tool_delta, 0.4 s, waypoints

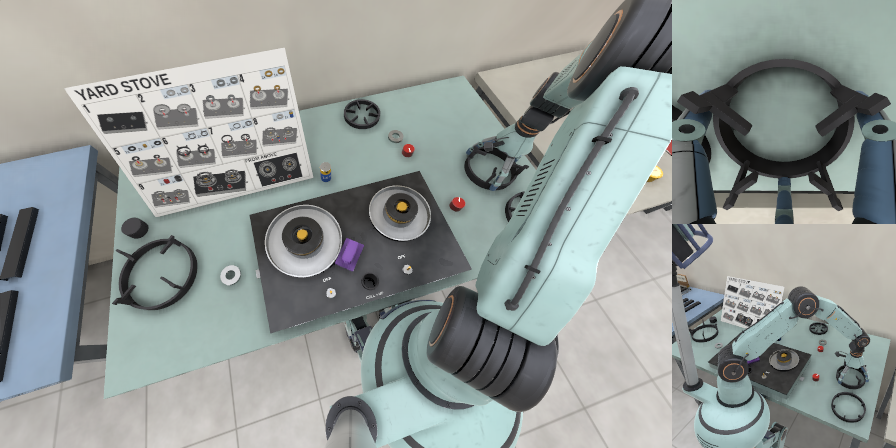R 496 640 491, 0 100 0, 22 0 97, 142, tips 0 -82 146, 70 41 146, -69 41 146. Base. Head -17 66. Camera 664, 0 91 41, 100 0 0

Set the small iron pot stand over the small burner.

R521482458499500500490t500549503i434460495m565462494 B500500500 E499499
